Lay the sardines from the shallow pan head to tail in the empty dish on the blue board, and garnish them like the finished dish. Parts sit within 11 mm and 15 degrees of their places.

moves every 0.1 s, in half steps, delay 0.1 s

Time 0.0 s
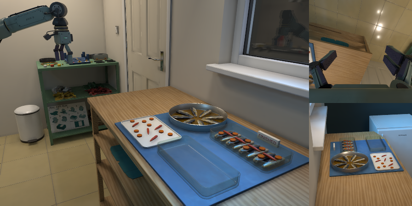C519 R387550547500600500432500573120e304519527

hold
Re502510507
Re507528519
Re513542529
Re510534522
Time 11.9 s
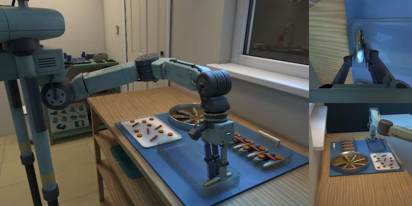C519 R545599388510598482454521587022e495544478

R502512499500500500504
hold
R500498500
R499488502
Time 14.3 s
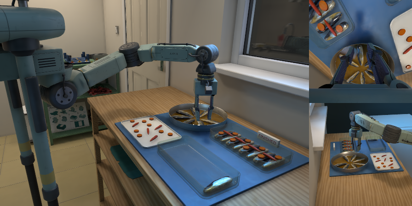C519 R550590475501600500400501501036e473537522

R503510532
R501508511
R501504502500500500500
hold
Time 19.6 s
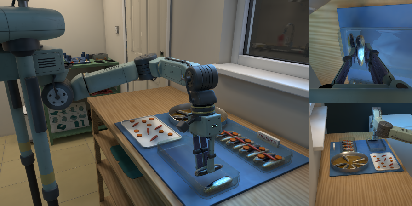C519 R538596393510598482454521586022e493543486

R502526494
R503518497
R502510499500500500504
R500504500
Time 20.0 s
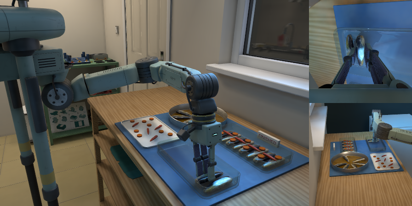C519 R538601392510598482454521586022e494546486

hold
R499488504
R498474508
R499454525502506501500e492476512
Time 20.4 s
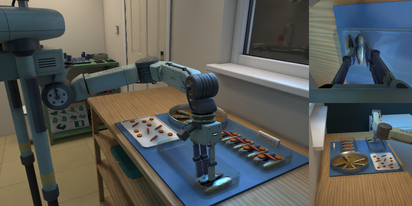C519 R538599393510598482454521586027e494546486

R504444545502514501500e487470525
R516456569504526501500e485484539
R523476588505534504503e485500546
R529492597507538504500e487510546
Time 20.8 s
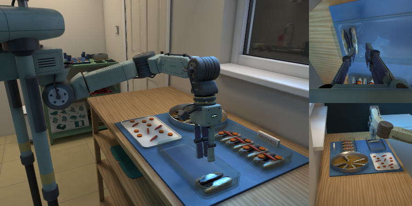C519 R540591404507598483465519592027e491542491

R528498599508538502500e488512542
R528500599508538502500e487510540
R530500600506538502500e485506537
R530500600506538500500
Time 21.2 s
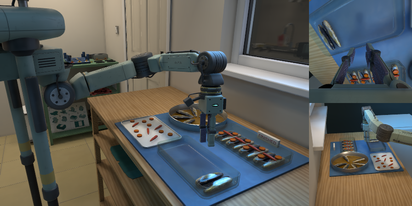C519 R546590424501599486491514599030e488544500

R530500600507538498500
R529500597509538498503
R529500597508538500500e487502523
R529502597507538498500e487498523
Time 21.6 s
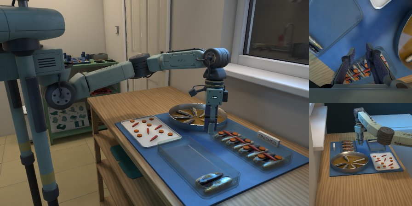C519 R552590445498600490518510598031e485546508

R529500597507538498500e485496523
R527500597507538498500
R527500597507538498500
R527502597507538496500
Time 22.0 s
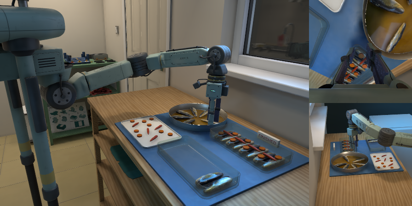C519 R557590465497600495544506590033e483546512

R527502595507538496503
R526504586505532495500e489500516
R523508575503524497500e490496512
R515510550502514499500e492500508
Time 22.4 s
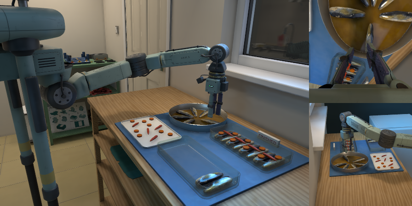C519 R563591485500600499566501575036e480547516

R508512531
R503508511
hold
hold
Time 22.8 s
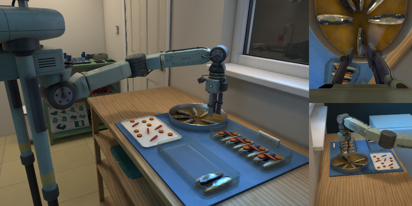C519 R564592489500600500568500574036e480547517

R500500500
hold
R500504500
R498510501
R497520503
R497530503
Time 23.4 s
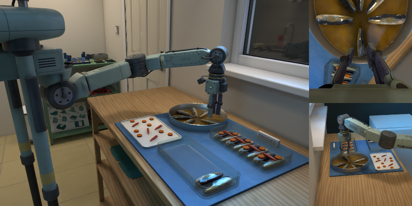C519 R564594490500600500568500574036e480548518

R498534501
R498532499
R499524502
R499516502
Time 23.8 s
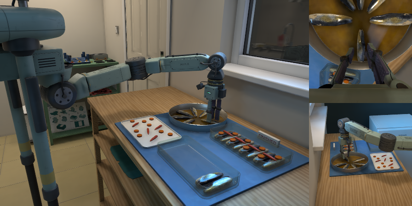C519 R564601490500600500568500574036e479552519

R500508500
hold
hold
R500500500500500500485
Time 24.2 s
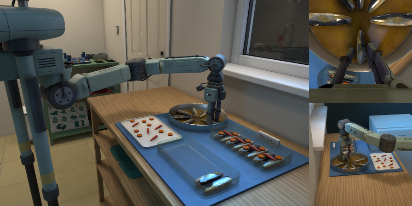C519 R564602490500600500568500574036e479553519

hold
hold
hold
hold
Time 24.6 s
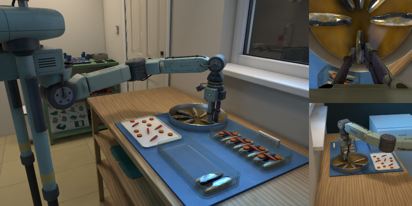C519 R564602490500600500567500574023e479553519

hold
R500494500
R500482500
R500458494498498499500
R496436484498494499500e503466488
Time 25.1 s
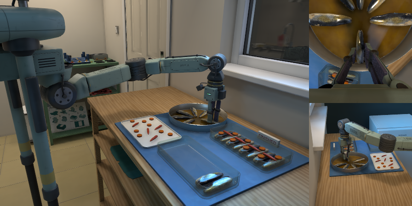C519 R564600490500600500568500574022e479552519

R487432463498484501500e502458484
R480450436497472503500
R476476416496464505500
R474492409495462505500
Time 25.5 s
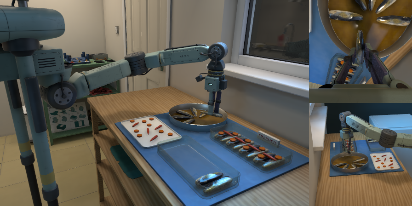C519 R561588483499600498559502581022e480545517

R471498405493460502500
R471500405493460502500e508498488
R472500407493462502500e508496486
R472500407493460502500e509494484
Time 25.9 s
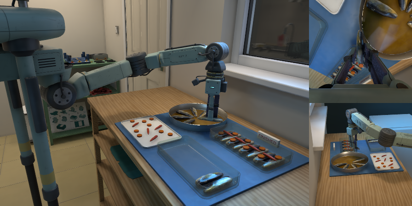C519 R556587464498600494534506594022e482545514

R472502407491460502500e509496484
R472500409493462502500
R472500409493462502500
R472500407492460500500
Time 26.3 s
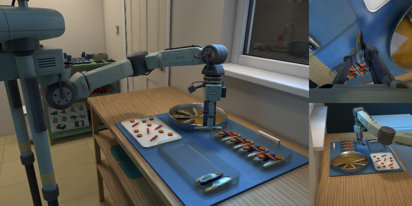C519 R550588444499599489507511599022e484544510

R472500409492460500500e511492476
R472500407492462500500e510486472
R472500409492462498500
R471502405492460498500
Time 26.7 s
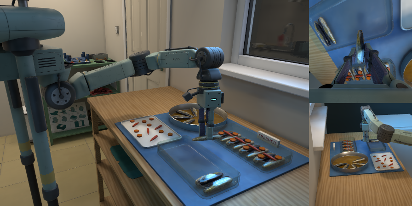C519 R544587426503599485480516597022e486542504

R472506413494464498500
R476512423494472498500e513492462
R481518443496482499500
R490522468
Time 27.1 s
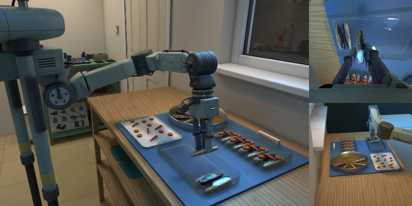C519 R538589407509598482457520588022e489541496

R497518489
hold
R500502500
hold
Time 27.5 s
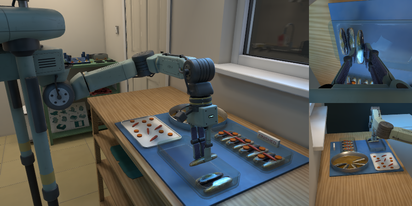C519 R537592403510598482454521586022e490542494

hold
R498506499
R499514496
R500526494
R502534492
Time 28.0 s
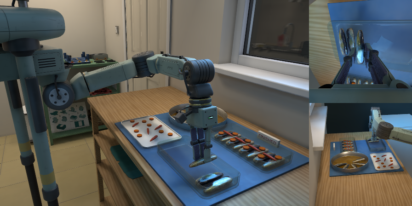C519 R537594403510598482454521586022e490542494

R502532494
R504526495
R503518497e500500500
R502512499500500500504e500498500
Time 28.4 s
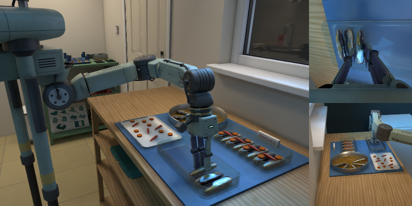C519 R537600401510598482454521586022e492546493

hold
hold
R500500500
R500498500
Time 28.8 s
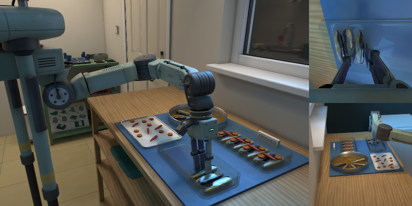C519 R538601401510598482454521586026e492545493

R499488502
R498474508
R494454527500498500500
R494444550504494501503
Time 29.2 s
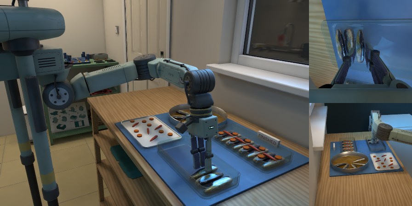C519 R537599402510598482454521586026e491544494

R497456578505490504500e472470548
R497478599507488504500
R500492612507486504500
R499496614507486506500
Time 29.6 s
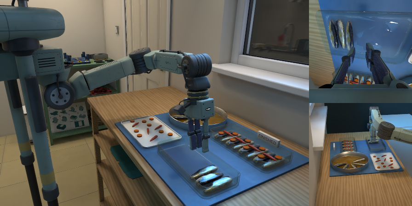C519 R536590416509598485449517584029e486539503

R501500615507486506500e459494563
R502502613507486506503e457492558
R500500612507486506500
R499500614509486507503
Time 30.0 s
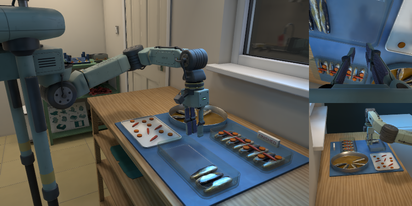C519 R537590440507599490440512579030e477538517

R502500613509486507500
R501500615507486506500e459496542
R501502615507486506500e458494540
R500502612507488506500e459496536
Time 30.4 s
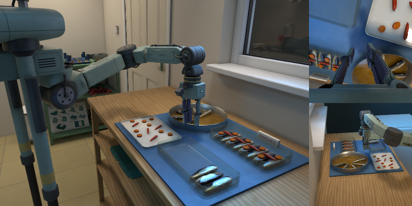C519 R537590463504600495432506573033e469539527

R502506598505490504500
R501508585505490504500
R500512558
R502512532
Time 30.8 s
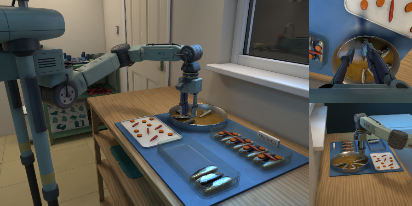C519 R537591484501600499426501567033e461539534

R501510513
hold
R500500500
hold
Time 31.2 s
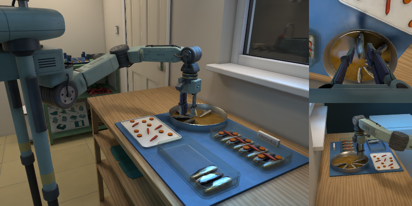C519 R537593488500600500426500567033e460540535

hold
R501506498
R501514498
R501526498
R499534498e501510502
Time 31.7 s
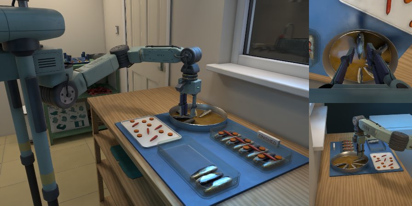C519 R537594488500600500426500567033e460541535

R498532499
R500526500
R500518500
R500514500
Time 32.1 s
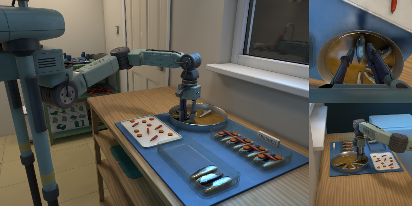C519 R537600488500600500426500567033e460543536

hold
hold
R500500500500500500488
hold
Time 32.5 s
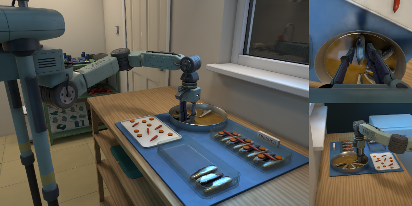C519 R537602488500600500426500567033e460544536

hold
hold
hold
hold
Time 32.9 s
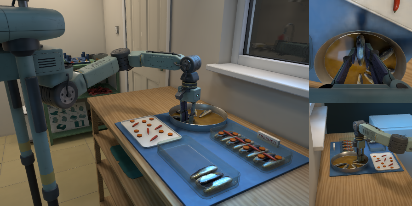C519 R537602488500600500426500567023e460544536

R500496500
R500486500
R501472498
R499448489
R497432472499504498500e504464485
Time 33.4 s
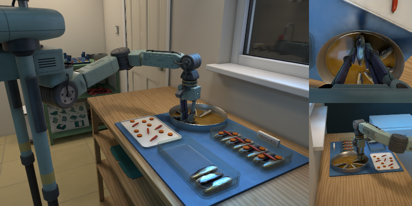C519 R537599488500600500426500567023e460543536

R494440440497508497500e512466479
R492464410495512495500e522480475
R491486392495514495500e531494471
R492494388493514494500e536500469
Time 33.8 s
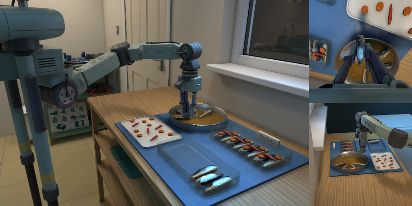C519 R536588477502600498429503570023e462537532

R490498387493514496500e537498465
R491500392493514496500
R491502392493516494500
R492500390491516493500
